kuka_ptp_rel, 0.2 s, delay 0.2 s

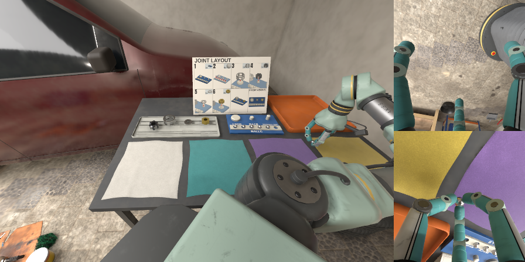R joints 99 139 -84 92 -141 127 47, -53 -702 53, 0 0 -100, 77 64 0, 13, tips 0 -14 147, 13 7 147, -13 8 147. L joints -14 113 25 123 -98 104 -83, 336 391 171, 0 0 -100, 0 -100 0, 142, tips 0 82 147, 71 -41 147, -71 -41 147. Torso joints 247. Base. Head -52 42. Camera 72 -66 489, 46 -58 -67, -79 -62 0

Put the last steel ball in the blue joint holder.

R: PTP_REL {A1 0.43, A2 -3.83, A3 -0.76, A4 -1.27, A5 0.07, A6 -0.28, A7 2.78}
R: GRIP(0.0)
